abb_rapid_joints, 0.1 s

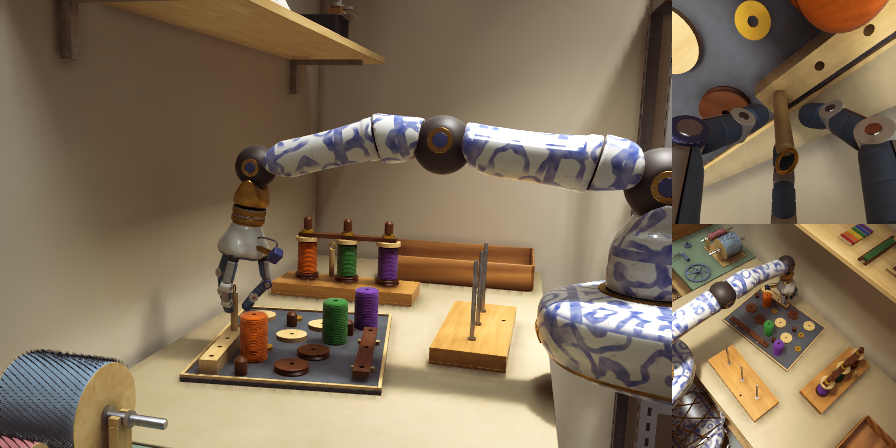R joints 2 76 12 30 -12 66 -27, 757 10 866, 16 0 -99, 85 51 14, 28, tips 0 -22 146, 19 11 147, -19 11 147. Torso joints 552. Base. Camera 258 1121 1189, 27 -95 -14, -96 -27 2
MoveAbsJ [2.1,75.6,11.6,29.6,-12.1,66.1,-26.6], vmax, fine, tool0;
g_MoveTo 27.6;
Set_thumb [0.0,-21.8,146.5];
Set_index [18.9,10.6,146.6];
Set_middle [-19.1,10.8,146.9];
Set_torso [552.0];
Set_base [0.0,0.0,0.0];

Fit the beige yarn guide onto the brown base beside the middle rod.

g_MoveTo 19.6;
Set_thumb [0.0,-16.9,146.5];
Set_index [14.9,8.6,146.6];
Set_middle [-14.1,7.8,146.9];
Set_base [0.1,0.0,0.0];
